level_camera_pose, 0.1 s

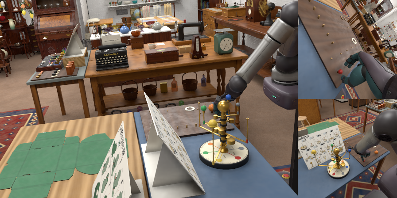R 309 671 1387, 15 98 10, -54 0 84, 33, tips 15 23 124, 23 71 126, 6 71 125, -10 40 66, -22 39 60. Base. Camera 736, -3 36 93, 100 9 0
R577668597515598510446500584033t500500500i500500500m500500500r500500500l500500500 B500500500

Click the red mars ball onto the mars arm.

R577670597515598510446500584033t500499500i500499500
